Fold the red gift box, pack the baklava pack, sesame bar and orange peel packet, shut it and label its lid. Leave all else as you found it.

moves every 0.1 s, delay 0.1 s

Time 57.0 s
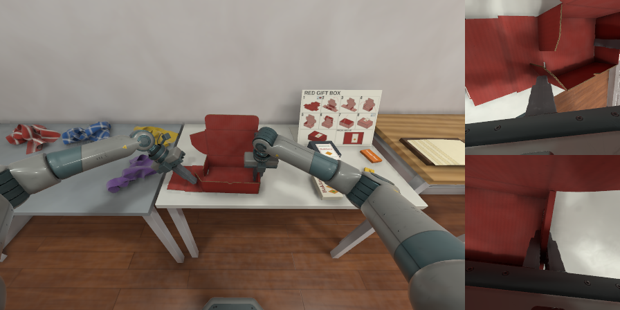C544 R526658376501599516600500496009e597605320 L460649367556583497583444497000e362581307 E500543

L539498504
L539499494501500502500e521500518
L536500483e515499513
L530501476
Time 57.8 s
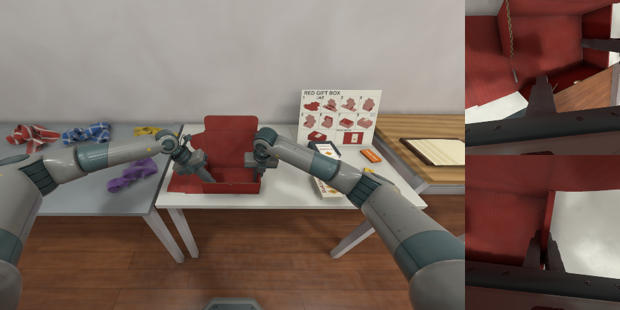C544 R526658376500599516600500498009e597605320 L478649363553585498585447497000e373582317 E500543

L448496517502499501500
L442495502505499503500
L444490484514497508500
L451485473522496514500
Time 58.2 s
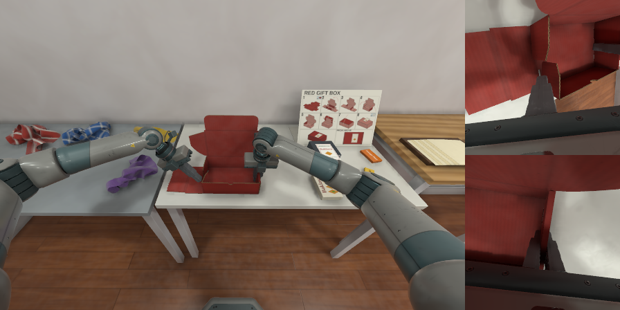C544 R526658376500599516600500497009e597605320 L461648367551586502586449496000e365580311 E500543

L462487469527495517500
L473493471528495517500
L487507477527495516500
L499518483526495516500
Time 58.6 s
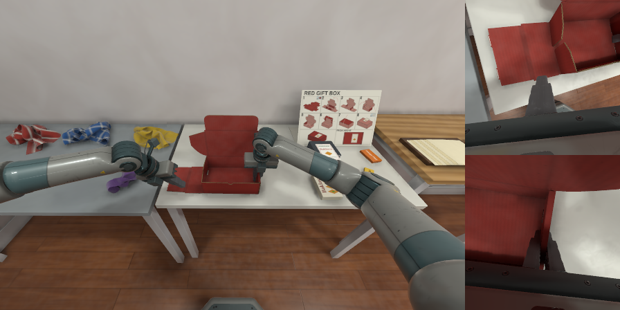C544 R526658376500599516600500497009e597605321 L447645357533588533595470488000e351575297 E500543

L507520489521496512500
L507512495513498507500
L503504498506499503500
hold
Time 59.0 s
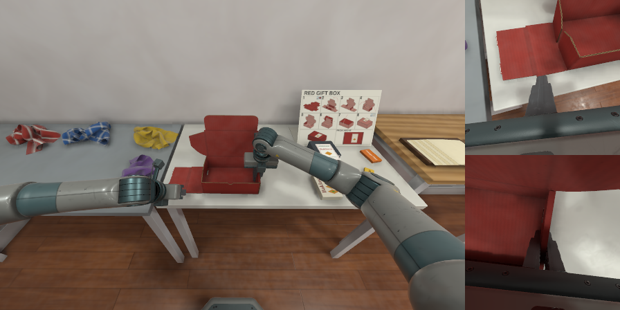C544 R526658376500599516600500497009e597605320 L448651353520582554598485487000e354584296 E500543

hold
L501499500
hold
hold
L502499500
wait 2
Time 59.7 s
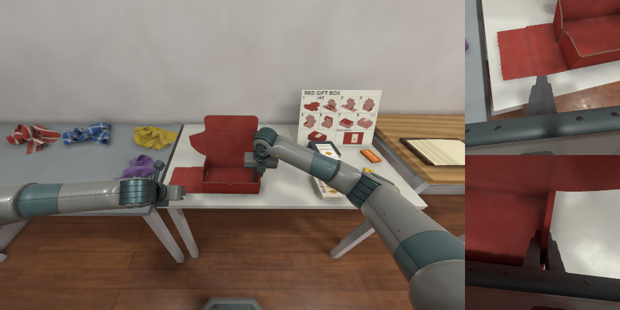C544 R526658376500599516600500497009e597605320 L448651353519582555598486487000e354585296 E500543

hold
R500502498499500504500
R500502498500500508500
R501502498500500512500e515511486
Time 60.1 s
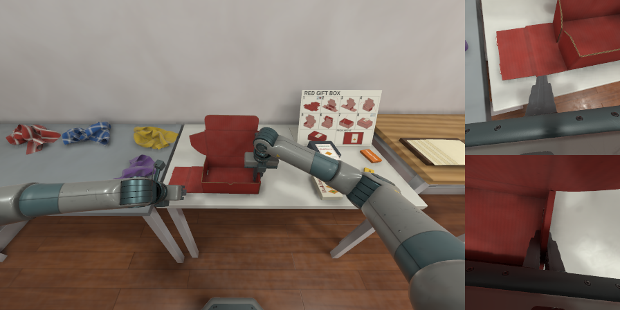C544 R526658376498599516600502497009e598605320 L449651353519582555598486487000e354585296 E500543

R501501499500500513500
R501501499500500513500
R501501499500500511500 L501499501
R501501499500500508500 L501504510
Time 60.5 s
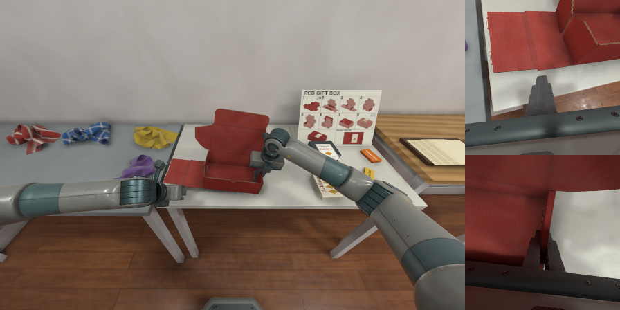C544 R526658376483597517598517498009e604608315 L448651353519582555598486487000e354585296 E500543

L501508520
L500512527
R501502498500500499500 L500512528
R500502498499500496500 L500508519
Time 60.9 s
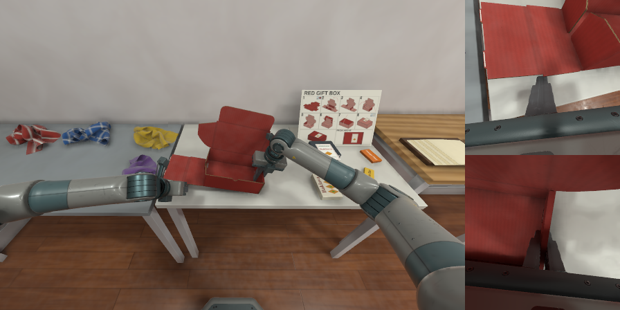C544 R526658376478596517597522498009e606609313 L449654361519582554598486487000e356586298 E500543

R500502498499500492500 L501503509
R500502498499499489500 L501498503499502498500
R500502498499499488500 L501495503498503495500
R500502498499499487500 L501493503497504493500
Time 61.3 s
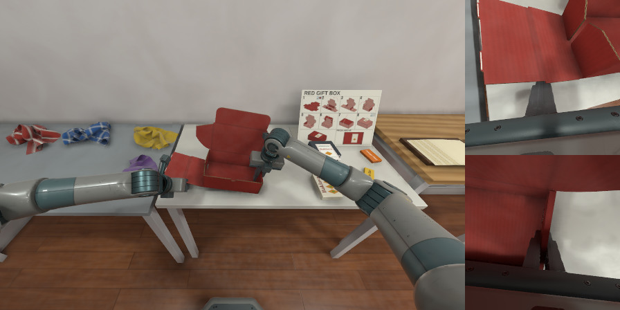C544 R526658376486598516599514496009e604608315 L449656364521582553598484486000e357586299 E500543

R501503497499498486500 L502492503498504493500e492488495
R501502497499498489500 L501494502499503495500
L501496501
hold
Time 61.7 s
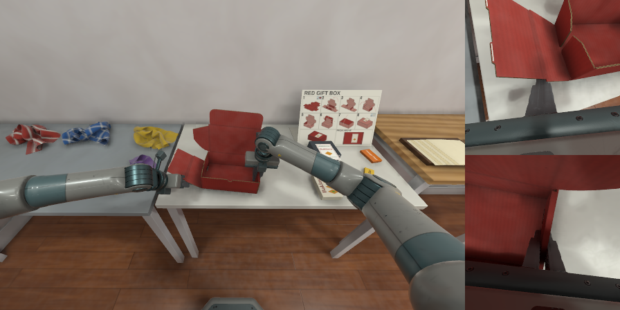C544 R526658376497599516600504495010e598606319 L449654366529581550596477482000e354583297 E500543

hold
hold
R503503497500498496500 L507494501498498502500
L513490504496497502500
L518485508491499496500
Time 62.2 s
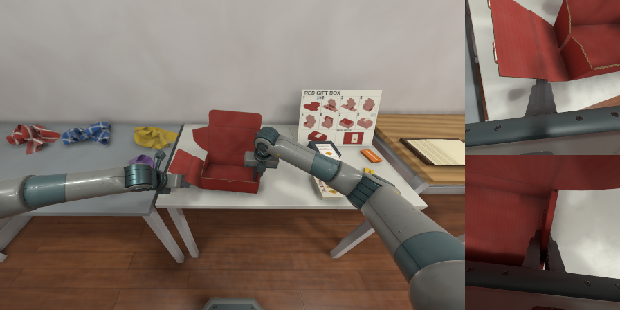C544 R526658376498599516600503495010e598605320 L449654366529582550596477483000e354582297 E500543

L518485511486502488500
L517485513482505482500
R500502497 L517485515480506478500e504500505
L518485517479507476500e510518505
